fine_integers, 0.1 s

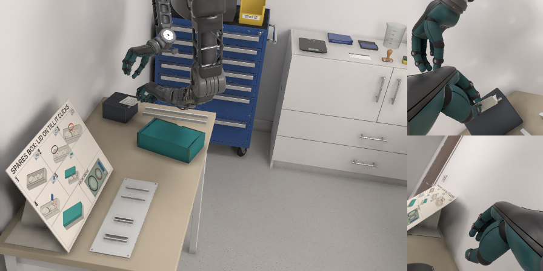R 206 -175 229, 45 39 -80, 69 41 59, 23, tips 15 27 125, 24 66 125, 6 66 125, -10 40 66. L 158 -198 99, 56 -38 -73, -60 42 -68, 0, tips 15 -44 122, 23 -54 124, 6 -56 124, -10 -43 57. Base. Camera 351 1560 1017, -22 -83 -52, -97 21 9
20648,-17469,22936,13340,24483,8655,2319,1513,2748,12485,2373,6553,12507,629,6580,12514,-1005,4024,6639,15821,-19786,9940,-12248,23370,-9151,0,1550,-4352,12237,2321,-5436,12425,603,-5583,12360,-987,-4294,5733,0,0,0

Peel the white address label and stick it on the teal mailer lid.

20689,-17518,22948,13339,24476,8646,2327,1530,2747,12490,2377,6559,12506,627,6584,12561,-1005,4024,6650,14853,-19259,11342,-12254,23350,-9176,0,1668,-4916,11979,2226,-4909,12213,609,-5317,12205,-985,-4331,5662,0,-14,1
